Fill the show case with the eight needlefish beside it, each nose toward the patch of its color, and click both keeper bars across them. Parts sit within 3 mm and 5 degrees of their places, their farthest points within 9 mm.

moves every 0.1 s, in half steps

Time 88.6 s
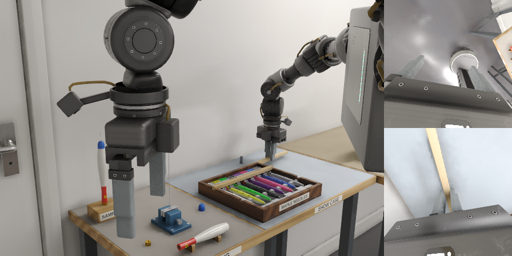C515 R577641648499600500570501429013e610534610 L483565373500600500522500598110e526465337

R499412466
R494434439499502498500
R489466402
R485488375499504498500
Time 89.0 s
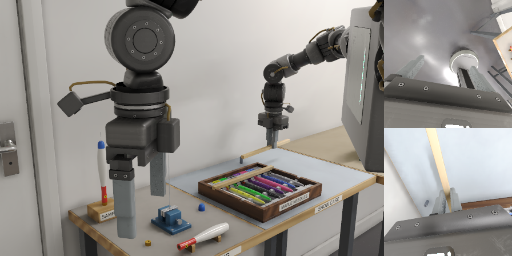C515 R576627638500600501569501428013e621526610 L484565373500600500522500598110e526465337

R482500355
R484500350498504501500
R484500347498504501500
R483500348498504501500
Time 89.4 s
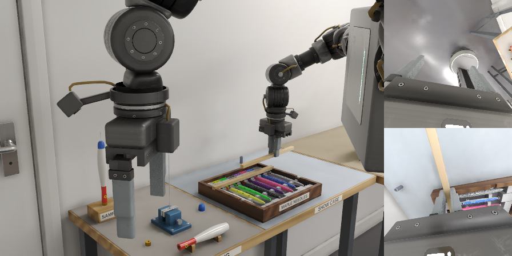C515 R573627610500600501568501426013e624525610 L484565373500600500522500598110e526465337

R483502348497504499500
R482502351497504499500
R483504357e424528505
R486506369
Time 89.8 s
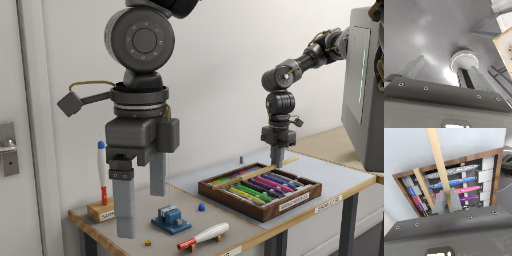C515 R570627585500600501566501425013e615529611 L484565373500600500522500598110e526465337

R490514404
R495522436499502498500
R497522472
R498516489
